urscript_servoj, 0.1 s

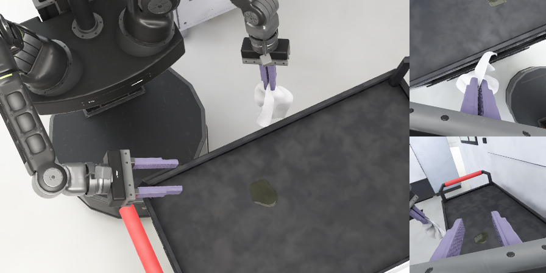R joints -37 25 -40 90 69 67 77, 592 18 1165, 25 89 -38, 96 -27 0, 49. L joints 71 -21 45 126 5 47 113, 404 353 985, 26 0 -96, -56 -81 -15, 4. Torso joints 517. Camera 1101 -72 2539, -38 13 -92, 42 91 -5
servoj([-0.6521, 0.4322, -0.7026, 1.5716, 1.2021, 1.1775, 1.3433]) # right
rq_move(141) # right
servoj([1.2423, -0.3625, 0.7767, 2.1930, 0.0917, 0.8116, 1.9712]) # left
rq_move(246) # left
set_torso([0.517])

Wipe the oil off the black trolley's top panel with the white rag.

servoj([1.2089, -0.4274, 0.7874, 2.1037, 0.1313, 0.9287, 2.0388]) # left
rq_move(242) # left
